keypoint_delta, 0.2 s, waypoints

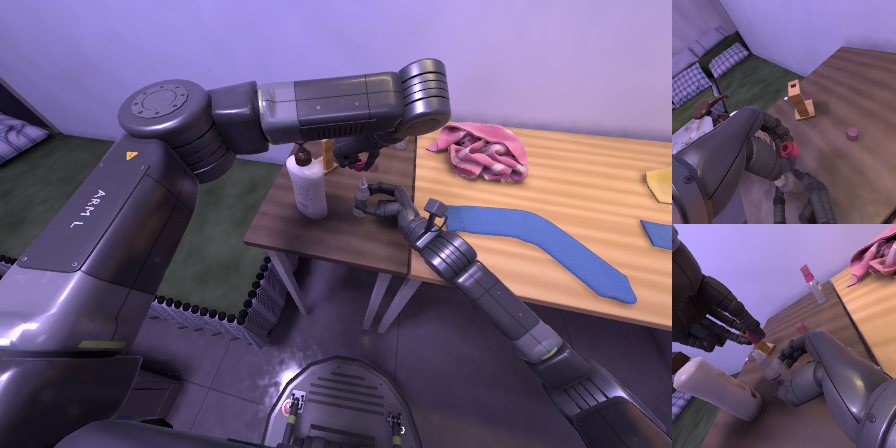R 55 407 364, -89 26 38, 40 -1 92, 28, tips 15 23 124, 23 67 125, 6 67 125, -10 43 56, -22 42 51. L 40 338 408, 8 98 19, 86 3 -51, 18, tips 15 -28 124, 24 -61 126, 6 -59 125, -10 -42 56, -22 -42 51. Base. Camera 460, -2 81 58, 100 3 0

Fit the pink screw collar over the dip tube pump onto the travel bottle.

R501501500506500514494500486t502530490i498481494m500488495r500499500l500500500 L520472481469504468491505448t502484496i498510497m499506498r501501501l500500500 B500500500
